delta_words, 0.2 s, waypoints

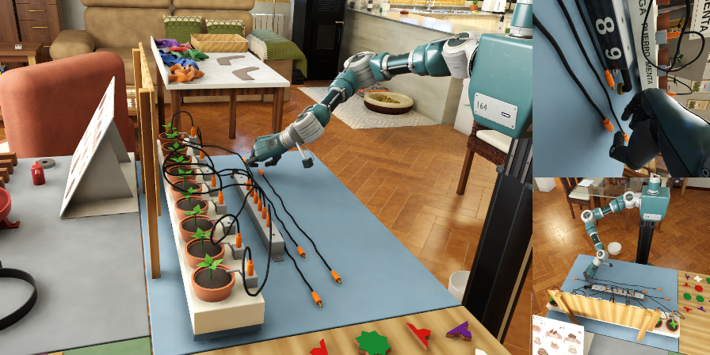R 11 587 1347, -19 77 60, -96 0 -30, 10, tips 18 30 106, 17 65 108, 6 43 74, -10 40 66, -22 39 60. Base. Camera 1414, 2 42 91, 100 -5 0

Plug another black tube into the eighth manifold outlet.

R down 20t500499500i500500500m500500500r500500499l500500500 B500500500
